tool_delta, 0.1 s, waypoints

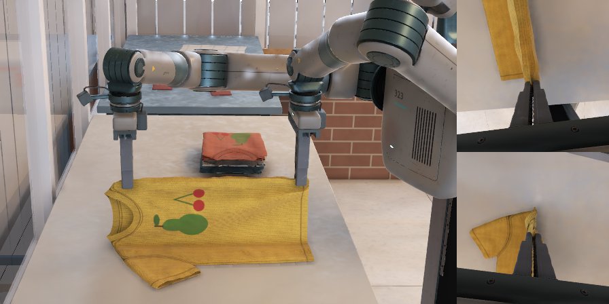R -208 639 1527, 0 100 0, -9 0 100, 4. L 171 640 1561, 0 100 0, -9 0 100, 4. Base. Camera 792, 1 35 94, 100 -2 0

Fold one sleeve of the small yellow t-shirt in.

R500473477500500500498 L500473477500500499499
